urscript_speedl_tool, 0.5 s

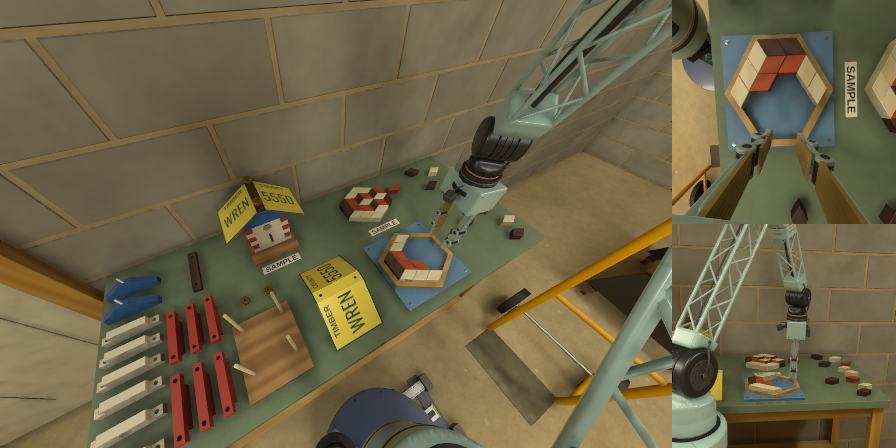R 349 592 444, -1 100 -1, -31 0 95, 46. Base. Camera 671, 0 77 64, 100 0 0

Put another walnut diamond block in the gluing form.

speedl(in_tool([-0.190, 0.062, 0.000, -0.01, 0.00, -0.66]), a=5)
rq_move(188)
set_base([0.000, 0.000, 0.000])
